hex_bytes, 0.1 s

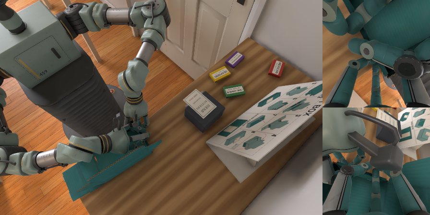R -113 714 224, 71 61 35, 47 -4 -88, 6, tips 0 -19 147, 7 3 148, -6 2 148. L -150 774 281, -5 94 -35, -81 -24 -53, 8, tips 0 20 147, 7 -4 145, -7 -5 145. Base. Camera 804, -7 90 43, 100 7 0

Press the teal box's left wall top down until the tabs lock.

7B47FD81F800800800FEE800814800800800800800800800800800800800800800FFF800800800800800800800800800800800800
